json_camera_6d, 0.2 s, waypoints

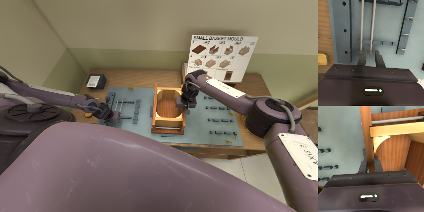R 152 27 767, 0 49 87, -100 -4 2, 18. L -290 83 803, 1 28 96, 100 4 -3, 24. Base. Head 25 60. Camera 822, 0 -49 -87
{"right": {"position": [0.152, 0.027, 0.767], "rotation": [-0.046, 0.869, -0.492, -0.999, -0.043, 0.019], "gripper": 0.018}, "left": {"position": [-0.290, 0.083, 0.803], "rotation": [0.046, -0.959, 0.280, 0.999, 0.040, -0.025], "gripper": 0.024}, "base": [0.000, 0.000, 0.000], "head": [0.429, 1.056]}

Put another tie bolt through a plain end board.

{"right": {"position": [0.152, 0.027, 0.767], "rotation": [-0.047, 0.869, -0.492, -0.999, -0.044, 0.017], "gripper": 0.000}, "left": {"position": [-0.289, 0.089, 0.823], "rotation": [0.042, -0.960, 0.277, 0.999, 0.037, -0.024], "gripper": 0.024}, "base": [0.000, 0.000, 0.000], "head": [0.427, 1.056]}
